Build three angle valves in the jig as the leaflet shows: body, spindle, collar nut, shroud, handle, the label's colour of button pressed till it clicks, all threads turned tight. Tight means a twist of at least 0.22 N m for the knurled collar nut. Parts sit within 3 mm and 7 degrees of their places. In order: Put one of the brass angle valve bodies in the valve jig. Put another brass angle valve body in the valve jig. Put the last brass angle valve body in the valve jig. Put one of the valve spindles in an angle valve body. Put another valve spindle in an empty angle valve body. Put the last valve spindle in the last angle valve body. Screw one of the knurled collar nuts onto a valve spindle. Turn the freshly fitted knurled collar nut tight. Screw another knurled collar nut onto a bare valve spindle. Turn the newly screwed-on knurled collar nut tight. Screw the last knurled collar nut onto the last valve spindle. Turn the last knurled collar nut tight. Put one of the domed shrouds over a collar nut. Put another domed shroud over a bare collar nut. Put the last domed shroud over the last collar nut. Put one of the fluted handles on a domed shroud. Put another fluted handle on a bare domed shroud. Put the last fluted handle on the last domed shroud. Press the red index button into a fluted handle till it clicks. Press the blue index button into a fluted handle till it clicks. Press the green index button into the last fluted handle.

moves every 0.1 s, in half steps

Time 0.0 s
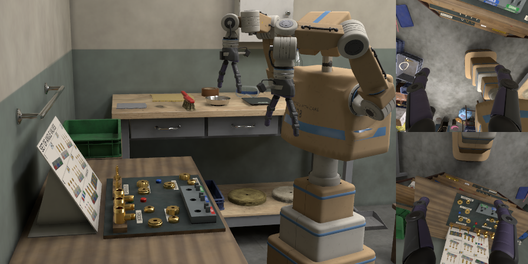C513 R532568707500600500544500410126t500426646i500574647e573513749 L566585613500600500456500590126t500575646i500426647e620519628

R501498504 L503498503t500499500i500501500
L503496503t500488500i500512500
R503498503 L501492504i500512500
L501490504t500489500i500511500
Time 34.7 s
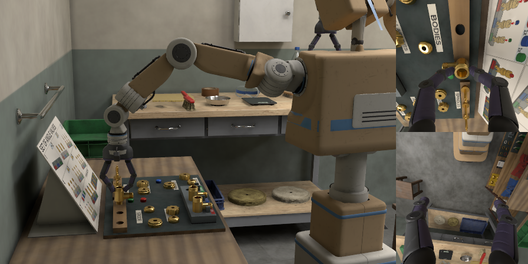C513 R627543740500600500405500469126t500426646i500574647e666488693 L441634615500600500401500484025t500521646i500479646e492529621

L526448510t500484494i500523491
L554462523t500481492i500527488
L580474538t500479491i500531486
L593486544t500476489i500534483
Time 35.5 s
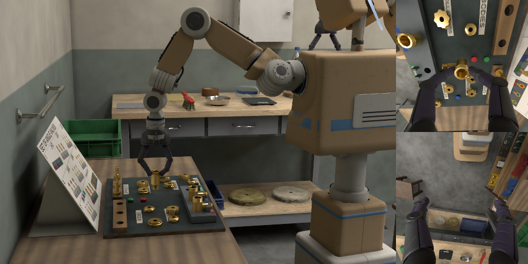C513 R628543740500600500405500469126t500426646i500574647e666488692 L472627630499600500401499484023t500519645i500480646e503507633

L596504547e511480478
L593506544e502492467
L584506541e494504467
L560502529e491512474
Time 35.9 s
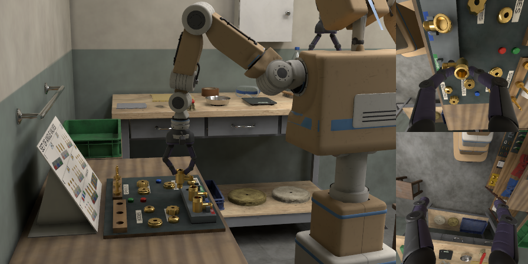C513 R628543740500600500405500469126t500426646i500574647e666488692 L490629640499600501401499484023t500519645i500480646e504505628

L538500518e493510489
L522498511e495508503
L515498505e496506505
hold
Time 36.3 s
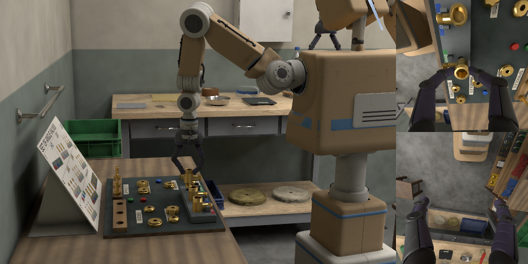C513 R628543740500600500405500469126t500426646i500574647e666487693 L496630643500600500401500484023t500519645i500480646e503506627

L504496499
hold
hold
hold
L503496499
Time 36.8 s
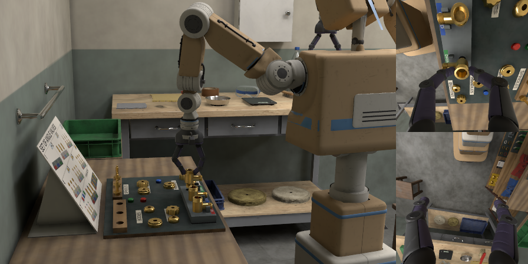C513 R628543740500600500405500469126t500426646i500574647e666487693 L496630643500600501401500484023t500519645i500480646e503506626

L503502497
L503506497
L503506497
L503504497
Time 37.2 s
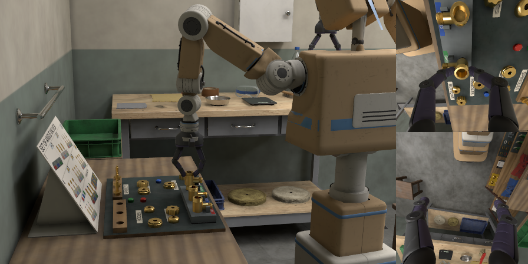C513 R628543740500600500405500469126t500426646i500574647e666487693 L496632643500600500401500484023t500519645i500480646e502507627

L503506499
L503506499
L501506498
L501504498
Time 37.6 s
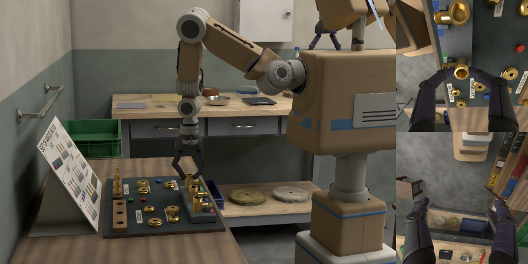C513 R628543740500600500405500469126t500426646i500574647e666487693 L496634643500600500401500484023t500519645i500480646e501509627

L503504499
L504506499
L503506499
L503502499
